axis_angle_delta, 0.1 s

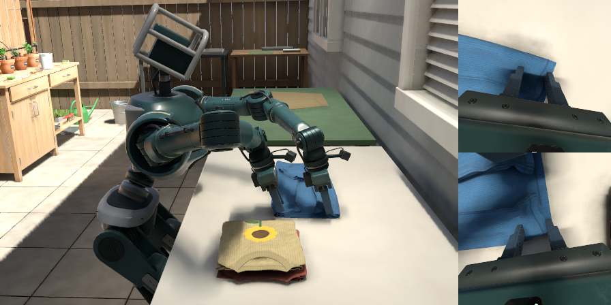R 382 -171 828, 35 0 -94, 0 -100 0, 39. L 520 -172 823, 26 -1 -96, 0 -100 1, 40. Base. Camera 355 -1453 1387, -9 95 -30, 100 8 -3

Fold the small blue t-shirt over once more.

right position: 0.1 0.0 -0.1
left position: 0.0 0.0 -0.2
base: 0.0 0.0 0.0
